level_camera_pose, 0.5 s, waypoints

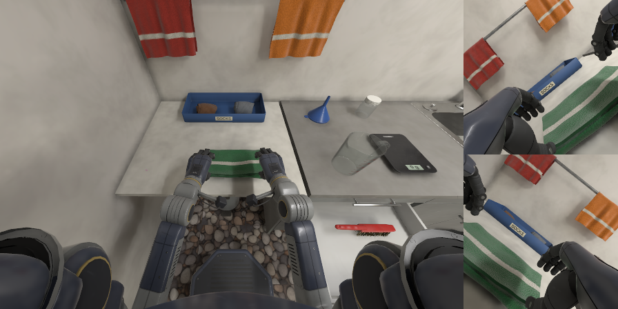R 109 501 341, -10 82 56, -14 -57 81, 52, tips 15 13 125, 21 80 125, 4 80 125, -12 81 121, -28 83 109. L -84 501 336, 10 82 56, -15 57 -81, 52, tips 15 -13 124, 21 -81 126, 4 -81 125, -13 -80 122, -28 -83 109. Base. Head 0 52. Camera 838, 0 79 62, 100 0 0
R527625335490582556486443581052t500500500i500500500m500500500r500500500l500500500 L479625334510582556485557419052t500500500i500500500m500500500r500500500l500500500 B500500500 E500500

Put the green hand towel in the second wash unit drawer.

R527626330492589544485455588052t500499500i500501500 L479626329508589544484545412053
